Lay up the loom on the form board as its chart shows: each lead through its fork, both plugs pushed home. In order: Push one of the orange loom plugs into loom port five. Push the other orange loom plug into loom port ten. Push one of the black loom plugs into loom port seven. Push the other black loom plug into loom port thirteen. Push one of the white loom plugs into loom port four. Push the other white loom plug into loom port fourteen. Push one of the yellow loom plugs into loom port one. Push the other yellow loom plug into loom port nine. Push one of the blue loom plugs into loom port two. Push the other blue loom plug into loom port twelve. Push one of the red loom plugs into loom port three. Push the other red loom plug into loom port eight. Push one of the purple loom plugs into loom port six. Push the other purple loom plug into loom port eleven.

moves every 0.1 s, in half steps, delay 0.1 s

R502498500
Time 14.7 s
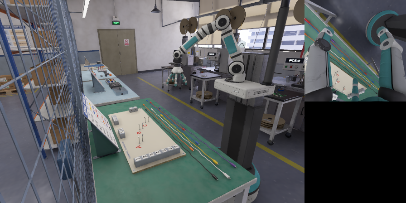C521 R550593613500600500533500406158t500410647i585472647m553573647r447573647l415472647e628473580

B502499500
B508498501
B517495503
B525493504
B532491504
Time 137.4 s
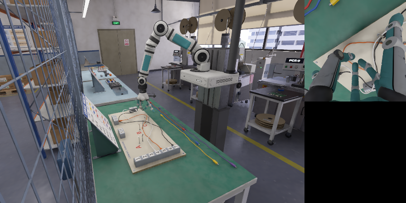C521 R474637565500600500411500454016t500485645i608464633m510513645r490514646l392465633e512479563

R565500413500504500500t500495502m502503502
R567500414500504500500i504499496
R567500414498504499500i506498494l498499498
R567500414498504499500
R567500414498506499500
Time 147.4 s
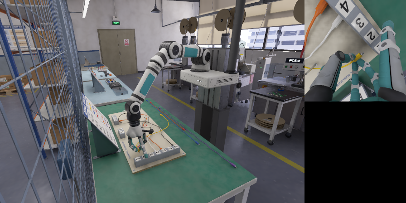C521 R467646441505599489403502477008t500488645i598468641m507509645r493509645l411471645e520514500

R488524477516496509500t500513492r506491493
R504524487514496509500t500515491m493488492r507490493
Rm492490492r508490492
R501500503501500503500m492489492
hold
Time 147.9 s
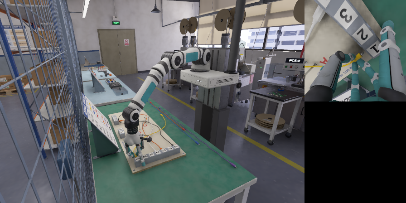C521 R464651437500600500403500474008t500488645i598468641m507510645r493509645l411471645e522528496

hold
R504498493500498500500t500516489m492488491r509489491
R507496485t500517489m491487491r509488491
R507496485
R507496483
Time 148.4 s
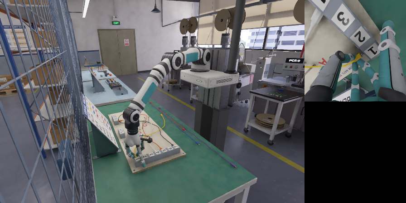C521 R465651435500600500403500474007t500488645i598468641m507510645r493509645l411471645e523529495

R512498476t500519487m490486489r510486489
R514496469t500521485m489484487r512485487
R510496474t500523483m489482486r514483485
R506496487498500499500t500525482m488482485r515482484
R501496498
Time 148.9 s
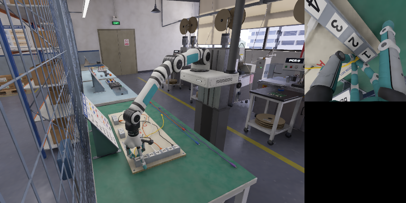C521 R466651432500600501403500474007t500488645i598468641m504509644r491509645l411471645e525533494

R498496508t500524482
R500496506
R501496504
hold
hold
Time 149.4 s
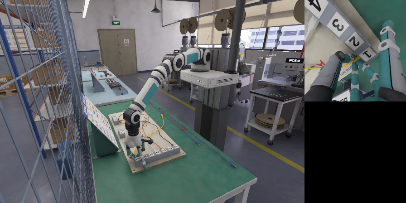C521 R466651432500600500404500474007t500489645i598468641m505509645r492509645l411471645e524531494

Rt500519486i501500499m491485488r511486488l501501501
Rt500517489m492487490r509488490
R501496504r509488491
Ri503499498
hold
Rt500520487m489485488r510485489l499499500
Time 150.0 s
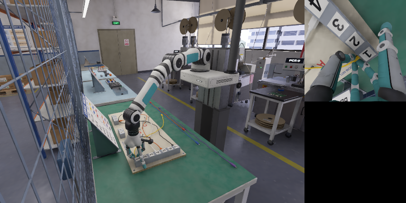C521 R466650432500600500404500474007t500488645i595469643m505509645r492509645l412472646e524531494

Rt500522484m488483486r512483487
Rt500518488m490486489r509487490
Rt500506496i501500500m497495497r503495497l501501500
Rt500499500i499500500m501500500r500501500
Rm501501500r499501500
Rt500500499
Rt500500499i501500500m500501499r499501499
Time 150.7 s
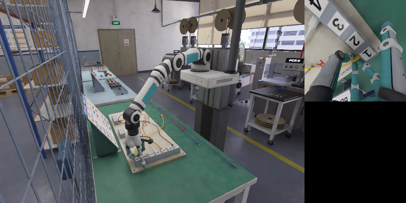C521 R466650432500600500403500474010t500486646i595469643m507510646r492510646l412472646e524531494

Rt500498500i503499499m502503500r498503500l497499499
Rt500497500m502503500
Rl497499499
Ri505498496l492497495
Rt500499501i506498496m502501501r499501501l487495492
